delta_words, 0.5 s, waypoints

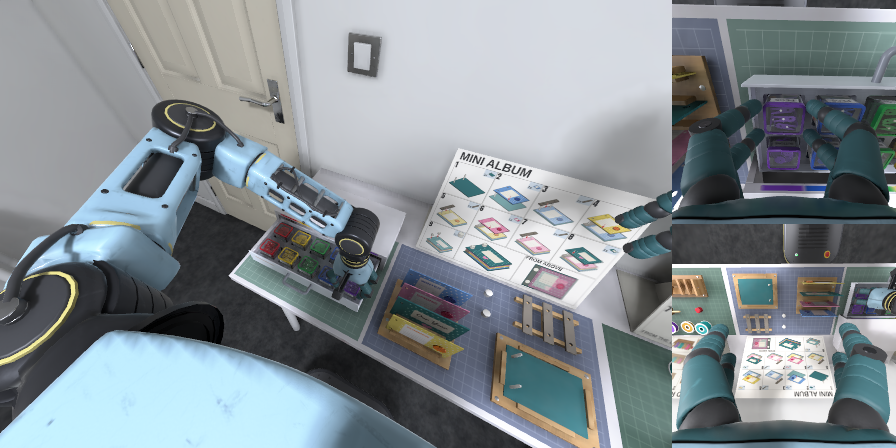R 334 171 95, 0 100 0, -89 0 45, 112, tips 19 -66 131, 19 66 131, -19 66 131, -19 -66 131. L 38 561 246, 0 100 0, -89 0 45, 45, tips 19 30 130, 19 -31 131, -19 -31 131, -19 30 131. Base. Head 27 52. Camera 1403, 0 79 61, 100 0 0

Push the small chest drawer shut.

R away 1 tipaway 0i500500500m500500500r500500500 L left 68 up 44 near 17 tipnear 7 tipleft 4 close 22t500490500i500512500m500511500r500489500 B500500500 E500496
